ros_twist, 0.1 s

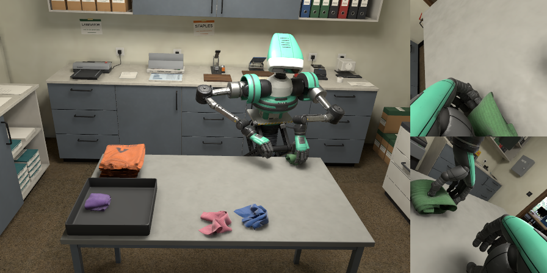R 473 -236 60, 28 21 -94, 75 57 35, 26, tips 15 27 124, 21 67 125, 4 67 125, -13 68 121, -27 70 110. L 499 -67 41, -26 1 -96, -96 7 26, 53, tips 15 -12 124, 21 -80 125, 4 -81 126, -13 -81 122, -28 -84 109. Base. Camera 2064 -1026 1012, -87 23 -44, 24 97 3

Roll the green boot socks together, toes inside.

right_twist: {linear: {x: 0.000, y: 0.000, z: 0.000}, angular: {x: 0.00, y: 0.00, z: 0.00}}
right_gripper: {position: 0.025}
right_thumb: {thumb_x: 0.000, thumb_y: 0.000, thumb_z: 0.000}
right_index: {index_x: 0.000, index_y: 0.000, index_z: 0.000}
right_middle: {middle_x: 0.000, middle_y: 0.000, middle_z: 0.000}
right_ring: {ring_x: 0.000, ring_y: 0.000, ring_z: 0.000}
right_little: {little_x: 0.000, little_y: 0.000, little_z: 0.000}
left_twist: {linear: {x: 0.012, y: -0.004, z: 0.006}, angular: {x: -0.06, y: -0.31, z: 0.00}}
left_gripper: {position: 0.058}
left_thumb: {thumb_x: 0.000, thumb_y: 0.000, thumb_z: 0.000}
left_index: {index_x: 0.000, index_y: 0.000, index_z: 0.000}
left_middle: {middle_x: 0.000, middle_y: 0.000, middle_z: 0.000}
left_ring: {ring_x: 0.000, ring_y: 0.000, ring_z: 0.000}
left_little: {little_x: -0.001, little_y: -0.010, little_z: 0.000}
cmd_vel: {linear: {x: 0.000, y: 0.000}, angular: {z: 0.00}}
